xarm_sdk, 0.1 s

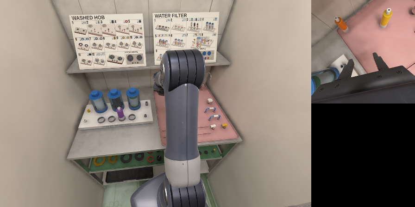R 583 -215 185, 36 -32 -88, -66 -75 0, 60. Base. Camera 15 118 738, 64 -30 -70, -43 -90 0
arm.set_servo_cartesian([583.0, -214.7, 184.9, 179.9, -28.8, -41.3])
arm.set_gripper_position(463)
base.move(0.0, 0.0, 0.0)

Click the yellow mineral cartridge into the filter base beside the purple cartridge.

arm.set_servo_cartesian([584.5, -268.6, 181.4, 179.8, -27.6, -42.7])
base.move(-0.1, -0.2, 0.0)
